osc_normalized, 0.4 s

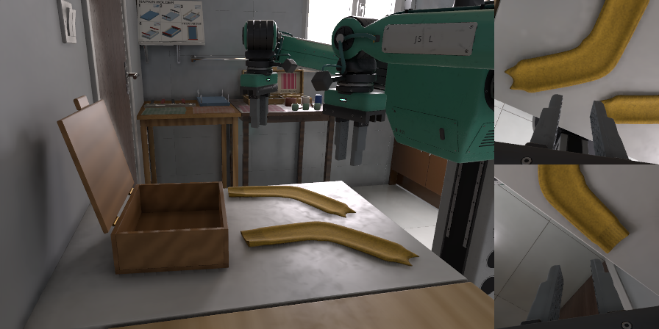R 559 -106 183, -1 -1 -100, 76 65 -1, 30. L 487 196 170, 0 1 -100, 19 -98 -1, 30. Base. Camera 866 763 361, -29 -91 -30, -95 30 1

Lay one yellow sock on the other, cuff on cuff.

[0.254, 0.086, -0.202, 0.000, 0.001, -0.706, 0.46, -0.211, -0.355, -0.162, 0.003, 0.000, 0.157, 0.45, 0.000, 0.000, 0.000]
